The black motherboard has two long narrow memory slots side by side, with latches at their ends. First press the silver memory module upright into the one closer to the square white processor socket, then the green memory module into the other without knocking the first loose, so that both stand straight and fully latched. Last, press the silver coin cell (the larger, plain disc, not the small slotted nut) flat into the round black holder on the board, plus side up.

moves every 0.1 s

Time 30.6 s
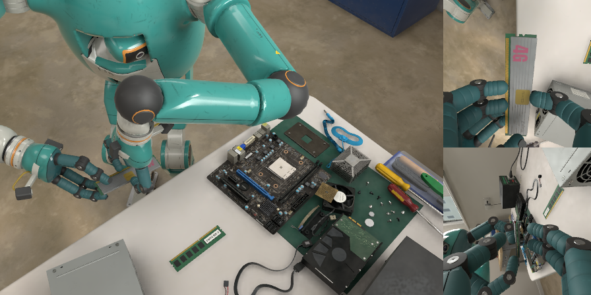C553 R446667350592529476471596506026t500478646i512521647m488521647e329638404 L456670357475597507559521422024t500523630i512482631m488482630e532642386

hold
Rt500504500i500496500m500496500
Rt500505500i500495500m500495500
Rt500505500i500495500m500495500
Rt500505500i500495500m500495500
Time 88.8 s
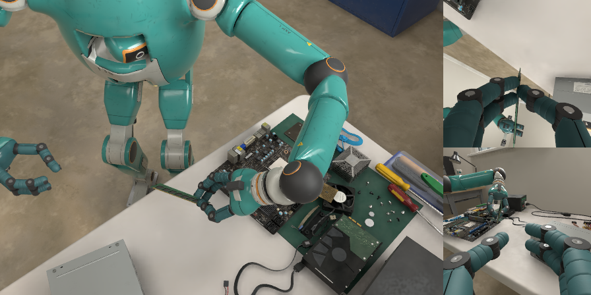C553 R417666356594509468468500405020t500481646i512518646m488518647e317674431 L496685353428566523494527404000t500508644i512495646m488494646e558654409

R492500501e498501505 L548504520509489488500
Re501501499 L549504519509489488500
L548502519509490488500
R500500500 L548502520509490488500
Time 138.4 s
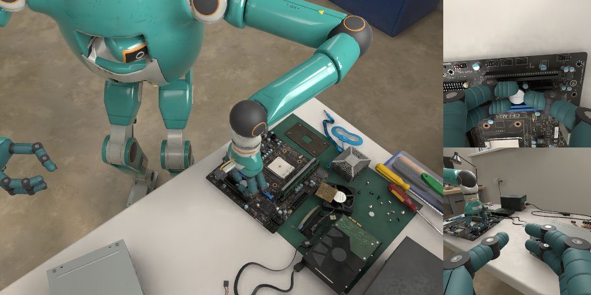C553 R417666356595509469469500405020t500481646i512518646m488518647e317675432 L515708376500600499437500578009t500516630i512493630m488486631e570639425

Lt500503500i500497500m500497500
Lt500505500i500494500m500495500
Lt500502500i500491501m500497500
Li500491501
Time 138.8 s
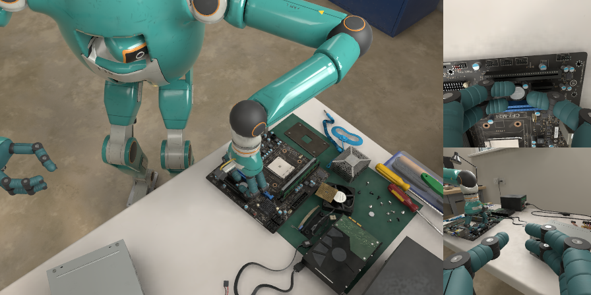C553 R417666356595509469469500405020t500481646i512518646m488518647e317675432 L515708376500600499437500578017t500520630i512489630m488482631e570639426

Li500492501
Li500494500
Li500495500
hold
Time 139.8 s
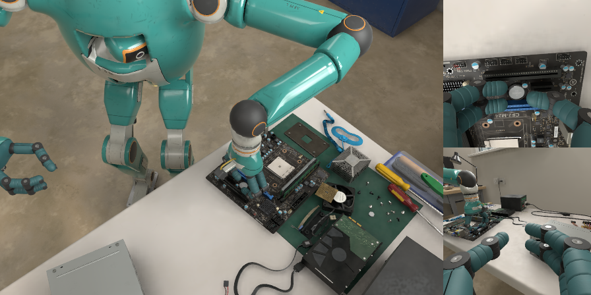C553 R417666356595509469469500405020t500481646i512518646m488518647e317675432 L515708376500600499437500578021t500519629i512481630m488482631e570639426

Li500500502
L500499499i500500501
L500489499
L499476500i500501500
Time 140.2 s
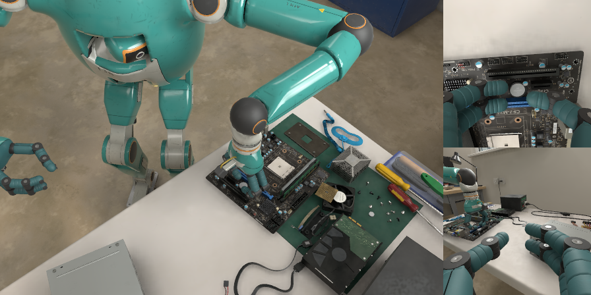C553 R417666356595509469469500405020t500481646i512518646m488518647e317675432 L515704375499600499437500578020t500519629i512482631m488482631e570638426

L499478501
L500491501m500500499
hold
hold
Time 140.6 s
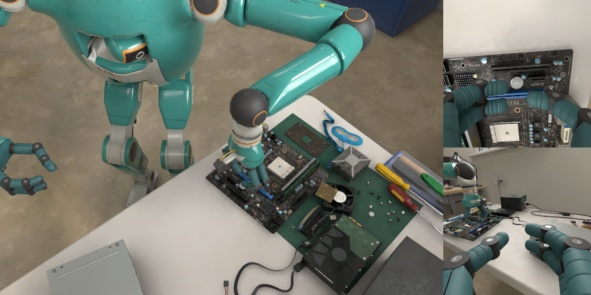C553 R417666356595509469469500405020t500481646i512518646m488518647e317675432 L515700376500600499437500578020t500519629i512483631m488482631e571635426

hold
Lt500504505i500496504m500496505
Lt500517513i500480513m500481514
Lt500538518i500460517m500460517
Lt500547511i500455511m500456511
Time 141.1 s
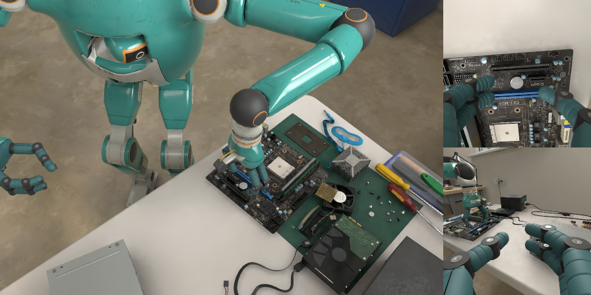C553 R417666356595509469469500405020t500481646i512518646m488518647e317675432 L515700376500600499437500578072t500544646i512455647m488455647e571635426

Lt500538503i500463502m500463502
Lt500522497i500479498
Lt500509498m500490498
hold
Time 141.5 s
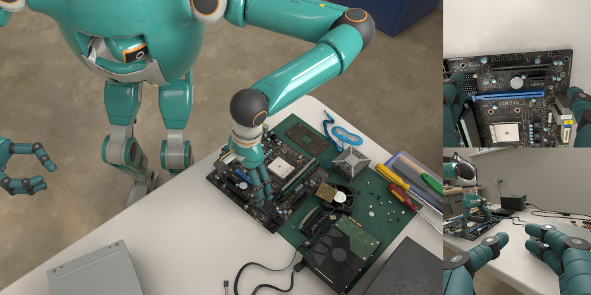C553 R417666356595509469469500405020t500481646i512518646m488518647e317675432 L515700376500600499437500578126t500575645i512427646m488427647e571635426

Li500499500
hold
L504499495499500499500
L516497481498500498500
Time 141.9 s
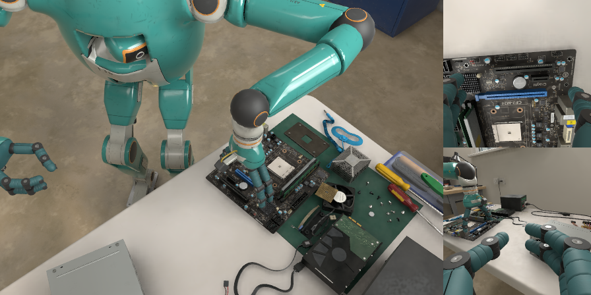C553 R417666356595509469469500405020t500481646i512518646m488518647e317675432 L516700374501600498437502578126t500575645i512426646m488426646e571635426

L526497470497500497500
L525500471496500497500
L519504478496500497500
L511509487
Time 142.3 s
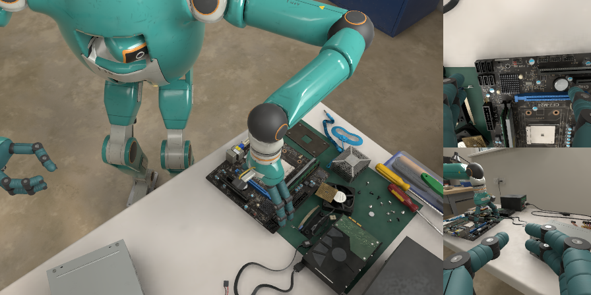C553 R417666356595509469469500405020t500481646i512518646m488518647e317675432 L526701363505600494437508577126t500575645i512426646m488426646e570636425

L505511494
L502507498
hold
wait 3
L500501500
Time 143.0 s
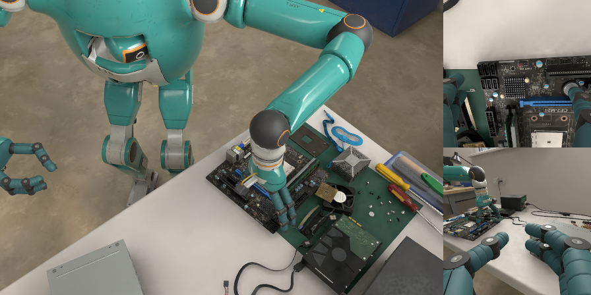C553 R417666356595509469469500405020t500481646i512518646m488518647e317675432 L527703362505600493437508577126t500575645i512426646m488426646e570638424

L500502500
L500502500
L500502500
L500502500
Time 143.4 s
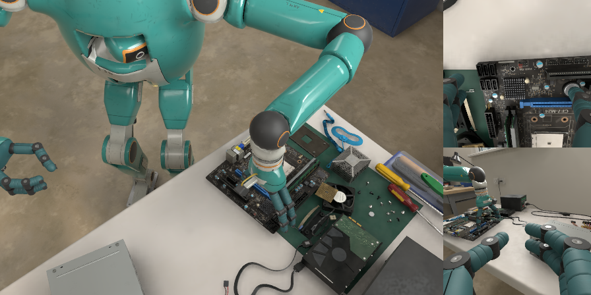C553 R417666356595509469469500405020t500481646i512518646m488518647e317675432 L527704362505600493437508577126t500575645i512426646m488426646e570638424

L500502500
L500502500
L500502500
L500503500
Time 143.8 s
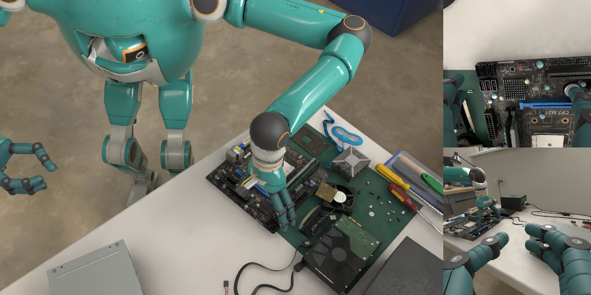C553 R417666356595509469469500405020t500481646i512518646m488518647e317675432 L527704362505600494437508577126t500575645i512426646m488426646e570638424

hold
L500504500
L500505500
hold
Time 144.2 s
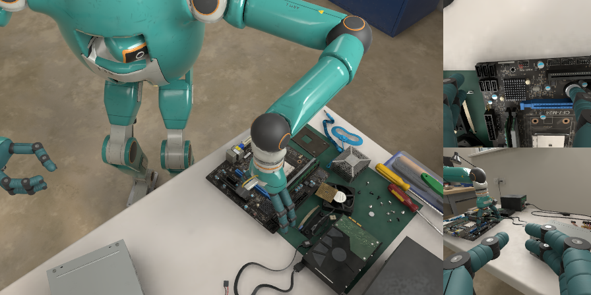C553 R416666356595509469469500405020t500481646i512518646m488518647e317675432 L527705362504600494437507577126t500576645i512426646m488426646e570639424

L499500500t500498501
hold
L500500500499500499500t500498501
hold
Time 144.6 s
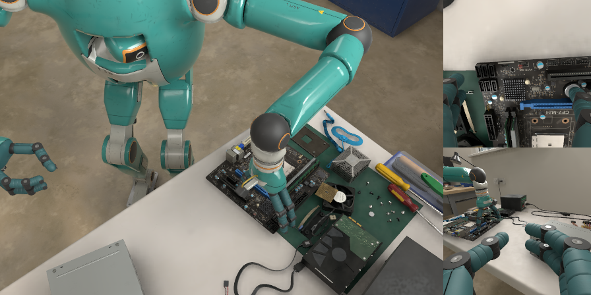C553 R417666356595509469469500405020t500481646i512518646m488518647e317675432 L527705362504600494437507578126t500576645i512426646m488426646e570638424

L500501500t500498501
hold
L498492500
L495475501
L489464500
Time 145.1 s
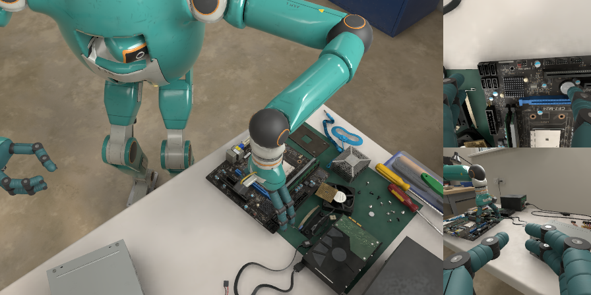C553 R417666356595509469469500405020t500481646i512518646m488518647e317675432 L526700362504600494437508577126t500574646i512426646m488426646e570637424

L482464500t500501499
L475467499
L471470499
L476478499
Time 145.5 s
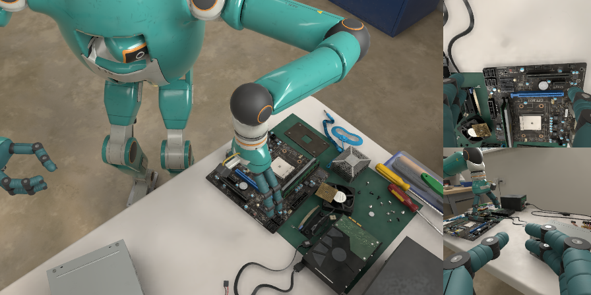C553 R417666356595509469469500405020t500481646i512518646m488518647e317675432 L516685361505600493437508577126t500575645i512426646m488426646e566637417

L488490500
hold
L500500500500500500500
L500500500
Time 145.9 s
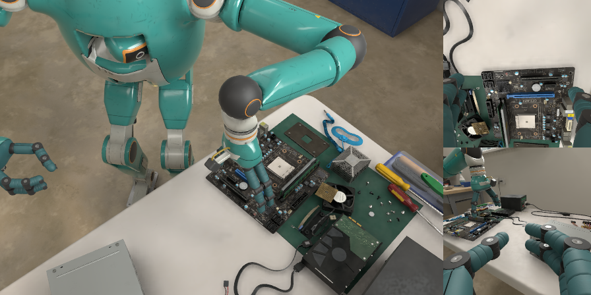C553 R417666356595509469469500405020t500481646i512518646m488518647e317675432 L513682361505600494437508577126t500575645i512426646m488426646e564637415

hold
hold
hold
hold
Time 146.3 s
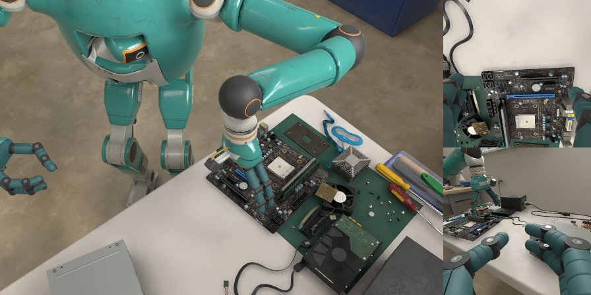C553 R417666356595509469469500405020t500481646i512518646m488518647e317675432 L513682361505600494437508577126t500575645i512426646m488426646e564637415

hold
hold
hold
hold
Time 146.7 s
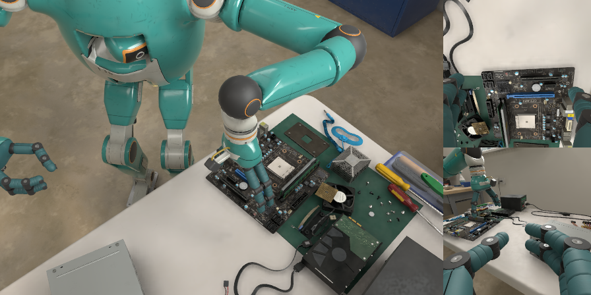C553 R417666356595509469469500405020t500481646i512518646m488518647e317675432 L513682361505600494437508577126t500575645i512426646m488426646e564637415

done
